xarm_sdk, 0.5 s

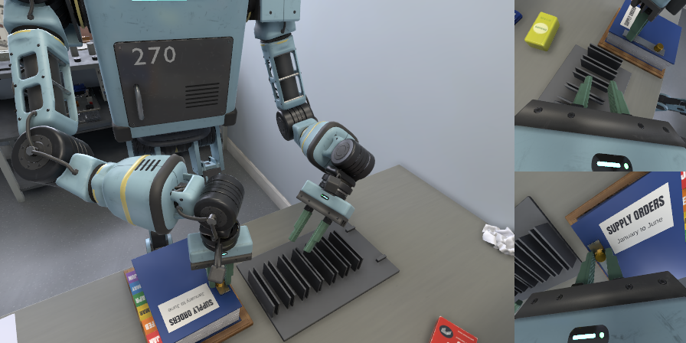R 481 -27 815, 0 -1 -100, -14 -99 1, 21. L 476 160 848, 29 -65 -71, -92 -40 0, 30. Base. Camera 852 -145 1385, -71 35 -61, 39 92 7
right.set_servo_cartesian([480.9, -26.5, 815.1, 179.5, -0.2, -8.0])
right.set_gripper_position(159)
left.set_servo_cartesian([476.1, 159.7, 848.4, -179.7, -45.1, -66.7])
left.set_gripper_position(233)
base.move(0.0, 0.0, 0.0)

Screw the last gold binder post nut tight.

right.set_servo_cartesian([481.0, -25.6, 815.2, 180.0, -0.3, -63.9])
right.set_gripper_position(1)
left.set_servo_cartesian([476.1, 159.8, 848.5, -179.7, -45.1, -66.7])
base.move(-0.1, 0.0, 0.0)
